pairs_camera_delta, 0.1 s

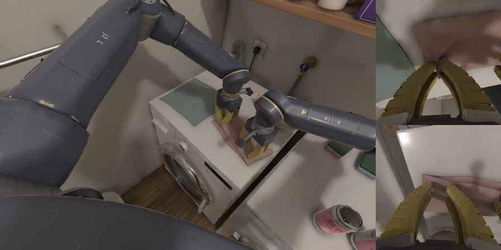R 240 96 671, 0 62 79, -48 -69 54, 32. L 158 -21 762, 0 62 78, 49 69 -54, 2. Head 21 52. Camera 628, 0 -62 -79

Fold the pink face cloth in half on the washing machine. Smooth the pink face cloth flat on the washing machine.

R: position x=+0 y=+0 z=+0 grip=+36 | L: position x=+0 y=+0 z=+0 rotation rx=+0.0 ry=+0.3 rz=+0.4 grip=+40
